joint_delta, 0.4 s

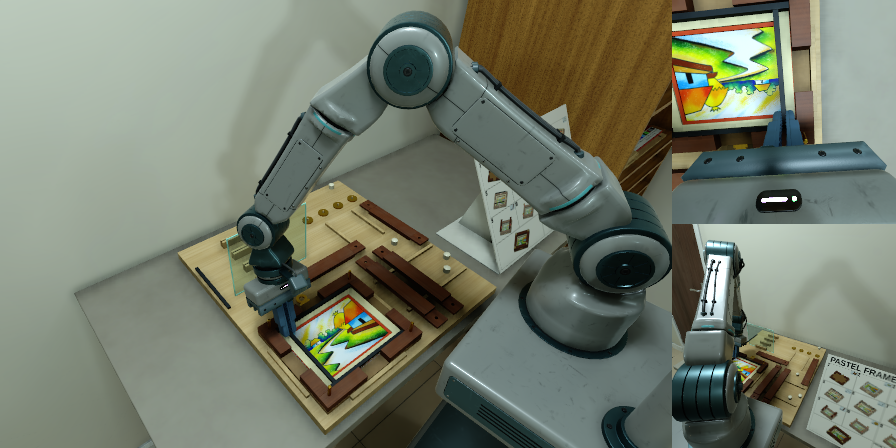R joints -26 51 5 101 9 41 29, 453 267 49, -26 4 -97, 13 99 1, 6. Torso joints 592. Base. Camera 61 612 731, 49 -60 -63, -75 -66 4

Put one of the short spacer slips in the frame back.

R499501500499500501500510 B500500500
